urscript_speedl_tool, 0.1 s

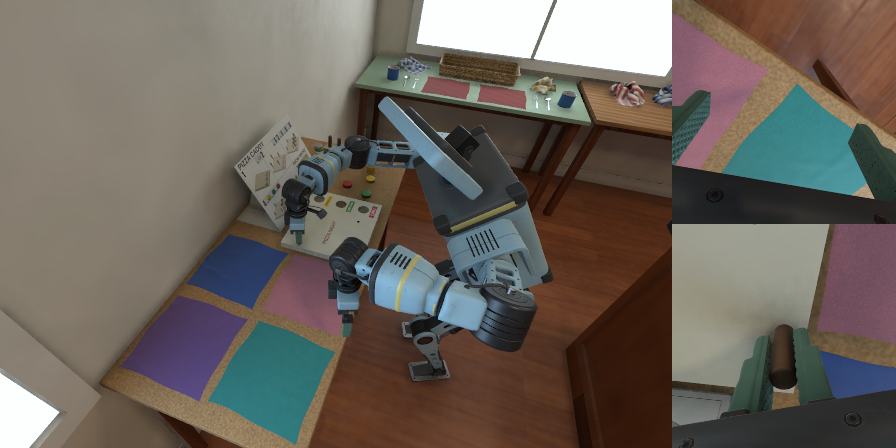R -106 893 855, -1 100 1, 4 1 -100, 17. L 45 776 485, 0 100 0, 4 0 -100, 110. Base. Camera 1749, 2 69 72, 100 -3 0

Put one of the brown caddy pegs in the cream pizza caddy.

speedl(in_tool([0.000, 0.000, 0.008, 0.00, 0.00, 0.00]), a=5) # right
rq_move(254) # right
speedl(in_tool([0.000, 0.000, 0.000, 0.00, 0.00, 0.00]), a=5) # left
rq_move(0) # left
set_base([0.000, 0.000, 0.00])
